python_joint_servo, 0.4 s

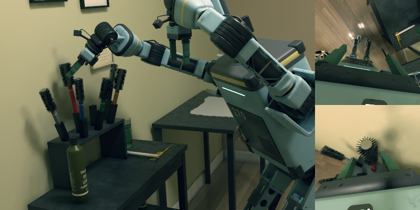R joints 139 30 -86 67 -117 84 47, 725 -284 452, 70 -24 -67, -26 -96 7, 70. L joints 158 6 -80 79 -50 109 -96, 365 -21 493, 0 0 -100, 0 -100 0, 110. Torso joints 404. Camera 890 1307 695, -30 -92 -25, -94 32 -7
right.servo_j([2.429, 0.524, -1.493, 1.165, -2.046, 1.464, 0.826])
right.gripper.move(0.070)
left.servo_j([2.764, 0.109, -1.388, 1.375, -0.874, 1.907, -1.682])
left.gripper.move(0.110)
torso.move(0.404)

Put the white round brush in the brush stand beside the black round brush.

right.servo_j([2.489, 0.546, -1.455, 1.421, -2.007, 1.638, 1.005])
